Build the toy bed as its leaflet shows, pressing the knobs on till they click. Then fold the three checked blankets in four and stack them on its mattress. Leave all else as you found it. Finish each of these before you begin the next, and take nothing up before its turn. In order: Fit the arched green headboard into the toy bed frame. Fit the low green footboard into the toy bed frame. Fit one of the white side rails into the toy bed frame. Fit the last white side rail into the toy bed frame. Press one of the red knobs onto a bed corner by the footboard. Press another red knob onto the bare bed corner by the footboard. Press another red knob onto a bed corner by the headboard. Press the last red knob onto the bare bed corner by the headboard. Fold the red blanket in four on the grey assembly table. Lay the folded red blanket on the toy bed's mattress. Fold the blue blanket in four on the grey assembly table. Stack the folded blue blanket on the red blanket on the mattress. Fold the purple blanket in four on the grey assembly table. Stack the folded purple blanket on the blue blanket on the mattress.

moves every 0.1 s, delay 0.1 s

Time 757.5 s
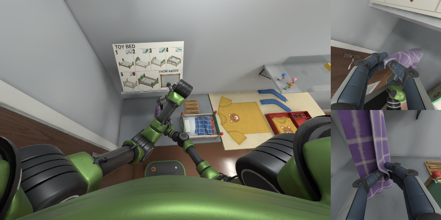C562 R497713345474531591596500528000t500495646i512505647m488505647e562651233 L490662351427568503559561553000t500505646i512496647m488495646e470642276

hold
hold
hold
hold
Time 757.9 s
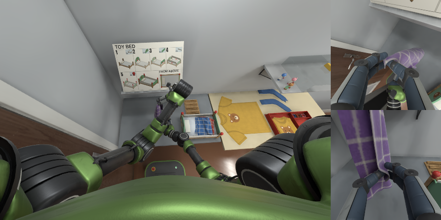C562 R497713345474531591596500528000t500495646i512505647m488505647e562651233 L490662351427568503559561553000t500505646i512496647m488495646e470642276

hold
hold
hold
hold
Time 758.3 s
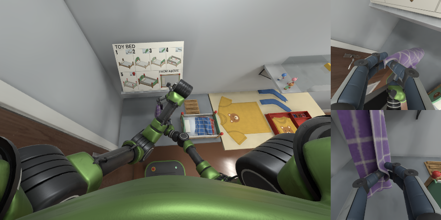C562 R497713345474531591596500528000t500495646i512505647m488505647e562651233 L490662351427568503559561553000t500505646i512496647m488495646e470642276

hold
hold
hold
hold
